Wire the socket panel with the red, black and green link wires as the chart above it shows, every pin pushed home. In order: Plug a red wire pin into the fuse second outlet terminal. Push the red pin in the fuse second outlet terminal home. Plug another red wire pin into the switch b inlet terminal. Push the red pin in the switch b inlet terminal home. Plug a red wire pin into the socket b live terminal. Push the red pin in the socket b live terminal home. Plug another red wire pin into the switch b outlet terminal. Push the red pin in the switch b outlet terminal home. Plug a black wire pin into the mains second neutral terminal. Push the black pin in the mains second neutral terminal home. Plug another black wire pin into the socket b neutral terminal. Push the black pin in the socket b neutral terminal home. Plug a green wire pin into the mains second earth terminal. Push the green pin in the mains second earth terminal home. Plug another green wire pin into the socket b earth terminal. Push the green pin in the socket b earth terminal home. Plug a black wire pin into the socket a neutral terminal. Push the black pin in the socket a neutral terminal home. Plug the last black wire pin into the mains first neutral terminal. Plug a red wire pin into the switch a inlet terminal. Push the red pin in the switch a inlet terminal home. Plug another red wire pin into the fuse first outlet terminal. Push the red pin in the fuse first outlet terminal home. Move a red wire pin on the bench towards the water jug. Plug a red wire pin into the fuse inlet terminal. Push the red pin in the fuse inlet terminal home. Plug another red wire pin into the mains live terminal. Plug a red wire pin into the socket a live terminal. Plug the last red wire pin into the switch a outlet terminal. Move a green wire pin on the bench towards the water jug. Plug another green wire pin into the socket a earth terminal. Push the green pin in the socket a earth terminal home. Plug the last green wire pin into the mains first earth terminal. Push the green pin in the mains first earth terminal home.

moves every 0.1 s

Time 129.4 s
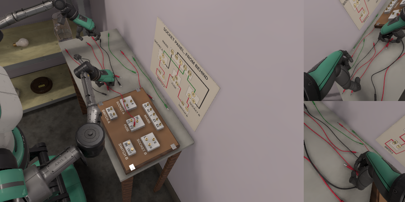C554 R459722427496600505579500562005t518532606i518562608m506543574r490540566l478540559e463672326 L434690474500600500400500492037t515489612i515418613m506456574r490460566l479461560e337661439

hold
hold
hold
R500487500
R500475500
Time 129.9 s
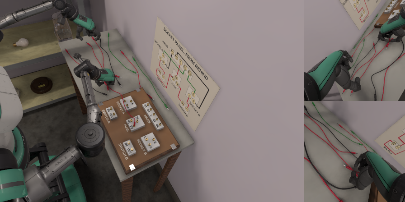C554 R459719427496600505579500562005t518532606i518562608m506543574r490540566l478540559e463671326 L434690474500600500400500492037t515489612i515418613m506456574r490460566l479461560e337661439

R499468500
R499471500
R500482500
R500493500
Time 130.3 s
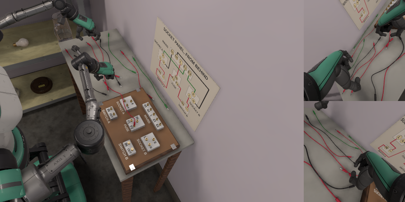C554 R459709427496600505579500562005t518532606i518562608m506543574r490540566l478540559e463667326 L434690474500600500400500492037t515489612i515418613m506456574r490460566l479461560e337661439

R500499499
hold
B500501500
B500508500
B500519500
